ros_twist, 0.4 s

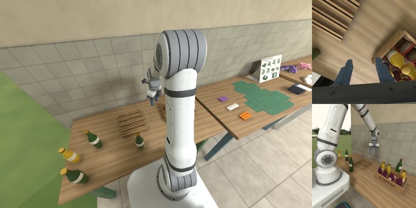R 510 -82 240, 0 0 -100, 59 -81 1, 46. Base. Camera -1 119 769, 65 -27 -71, -39 -92 0

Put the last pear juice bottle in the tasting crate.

twist: {linear: {x: -0.036, y: 0.237, z: 0.022}, angular: {x: 0.00, y: 0.00, z: 0.00}}
gripper: {position: 0.046}
cmd_vel: {linear: {x: 0.000, y: 0.000}, angular: {z: 0.000}}
